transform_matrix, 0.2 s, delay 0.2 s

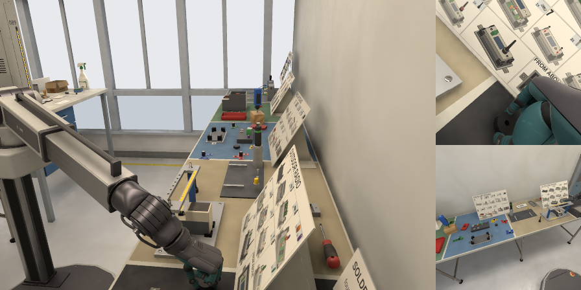R 789 -390 16, 0 0 -100, 99 17 0, 10, tips 15 23 122, 15 65 123, 7 32 75, -8 28 69, -16 29 60. Base. Camera 913 -995 587, -14 93 -34, 99 13 -3
matrix: -0.166 0.986 -0.001 0.789 0.986 0.166 -0.003 -0.390 -0.003 -0.001 -1.000 0.016; gripper: 0.010; thumb: 0.015 0.023 0.122; index: 0.015 0.065 0.123; middle: 0.007 0.032 0.075; ring: -0.008 0.028 0.069; little: -0.016 0.029 0.060
base: 0.000 0.000 0.000

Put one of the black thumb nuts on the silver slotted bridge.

matrix: -0.264 0.964 -0.007 0.794 0.964 0.264 0.001 -0.368 0.003 -0.006 -1.000 0.078; gripper: 0.000; thumb: 0.016 0.035 0.119; index: 0.017 0.053 0.121; middle: 0.007 0.032 0.071; ring: -0.008 0.028 0.064; little: -0.016 0.031 0.058
